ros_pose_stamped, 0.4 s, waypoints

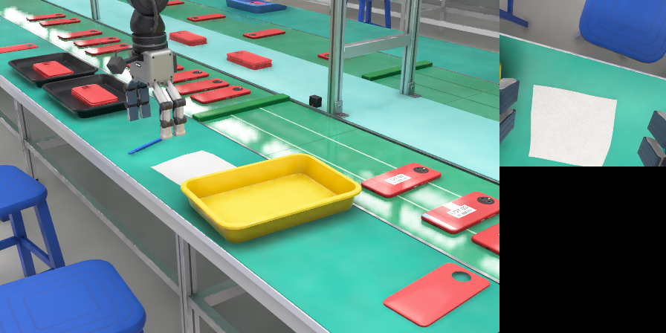R 527 288 863, 0 -1 -100, -73 68 0, 120. Camera 919 -839 1303, -16 90 -41, 98 17 -1
pose: {position: {x: 0.5272, y: 0.2882, z: 0.8629}, orientation: {x: 0.398, y: -0.917, z: 0.003, w: 0.003}}
gripper: {position: 0.1198}

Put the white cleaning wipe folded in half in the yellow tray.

pose: {position: {x: 0.5324, y: 0.2943, z: 0.8551}, orientation: {x: 0.426, y: -0.905, z: 0.001, w: -0.001}}
